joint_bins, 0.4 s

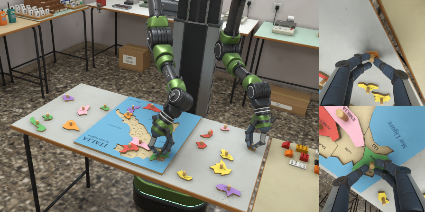R joints -35 34 40 -41 -70 -90, 588 51 34, -3 0 -100, -74 67 2, 13, tips 0 -16 146, 12 16 147, -12 11 146. L joints 33 -15 103 -3 -50 -164, 376 397 29, 4 -12 -99, 70 71 -5, 4, tips 0 12 146, 12 -12 147, -12 -7 147. Torso joints 698. Base. Camera 1589 337 828, -83 -25 -49, -33 94 6

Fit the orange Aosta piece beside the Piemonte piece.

128 122 149 131 117 118 33 128 128 128 128 128 128 128 129 128 128 127 138 128 119 128 0 128 126 127 128 129 128 128 127 127 128 128 128 128
